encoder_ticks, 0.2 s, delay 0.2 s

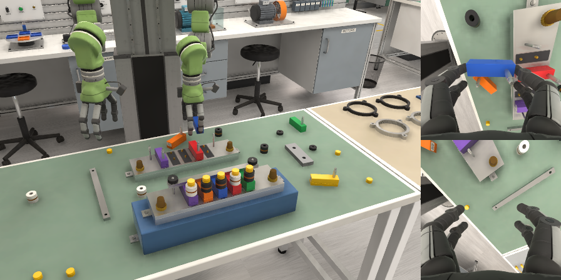R joints -6 -25 82 53 57 -145 85, 464 -158 165, -1 -1 -100, 93 -36 -1, 93, tips 18 -55 146, 18 55 146, -18 54 146, -18 -54 147. L joints -14 -35 49 96 55 -141 -109, 351 127 84, 1 -1 -100, 100 3 1, 75, tips 18 45 146, 18 -46 147, -18 -55 147, -18 54 147. Torso joints 771. Base. Camera 1433 -18 680, -84 16 -52, 19 98 0
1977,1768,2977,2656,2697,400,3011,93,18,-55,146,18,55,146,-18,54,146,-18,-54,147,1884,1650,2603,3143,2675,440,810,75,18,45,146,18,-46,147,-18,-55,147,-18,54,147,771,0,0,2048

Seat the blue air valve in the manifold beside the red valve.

1977,1765,2979,2658,2698,400,3012,93,18,-54,146,18,55,146,-18,55,146,-18,-55,147,1842,1848,2659,2901,2699,408,956,61,18,36,146,18,-33,146,-18,-54,147,-18,55,147,771,0,0,2048
